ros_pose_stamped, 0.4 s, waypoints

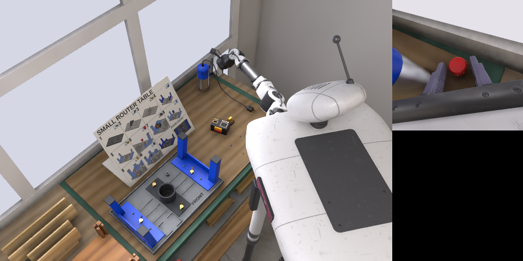R 993 205 36, 20 79 -57, 97 -25 0, 46. Base. Camera -457 456 1392, 62 -9 -78, -19 -98 -4
pose: {position: {x: 0.9929, y: 0.2052, z: 0.0359}, orientation: {x: -0.701, y: -0.544, z: -0.365, w: 0.283}}
gripper: {position: 0.0460}
base: {forward: 0.0000, left: 0.0000, turn_left: 0.000}

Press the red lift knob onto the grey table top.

pose: {position: {x: 0.9931, y: 0.2049, z: 0.0360}, orientation: {x: -0.701, y: -0.543, z: -0.365, w: 0.283}}
gripper: {position: 0.0060}
